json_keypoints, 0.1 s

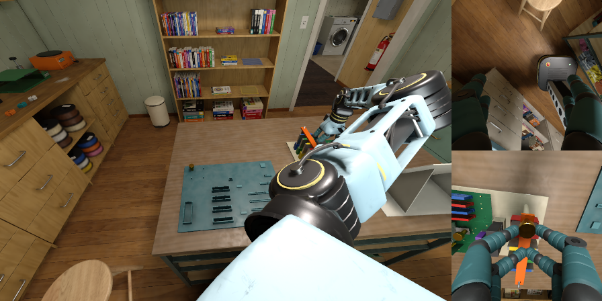R 75 -767 159, 6 -4 -100, 69 72 2, 19, tips 18 -17 130, 19 18 131, -19 4 127, -19 -7 127. L 299 357 230, 0 0 -100, 0 -100 0, 112, tips 19 66 131, 19 -66 131, -19 -66 131, -19 66 131. Base. Head -55 44. Camera 97 -68 660, 41 -59 -70, -82 -57 0
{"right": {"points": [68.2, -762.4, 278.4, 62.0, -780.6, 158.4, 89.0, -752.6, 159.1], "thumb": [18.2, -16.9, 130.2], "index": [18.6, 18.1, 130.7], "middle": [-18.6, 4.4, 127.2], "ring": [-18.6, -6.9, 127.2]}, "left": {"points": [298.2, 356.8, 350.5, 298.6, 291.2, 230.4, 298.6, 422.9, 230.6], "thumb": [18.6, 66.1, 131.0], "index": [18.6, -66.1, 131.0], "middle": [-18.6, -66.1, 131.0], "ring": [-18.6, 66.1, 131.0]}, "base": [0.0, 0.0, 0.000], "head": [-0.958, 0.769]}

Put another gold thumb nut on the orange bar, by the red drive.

{"right": {"points": [61.8, -763.9, 277.8, 53.2, -773.8, 157.9, 77.1, -770.6, 158.4], "thumb": [18.6, -2.6, 124.4], "index": [18.6, -5.1, 120.6], "middle": [-18.6, -6.4, 121.7], "ring": [-18.6, 3.7, 121.3]}, "left": {"points": [298.6, 356.8, 350.4, 298.9, 291.1, 230.3, 299.0, 422.8, 230.4]}}
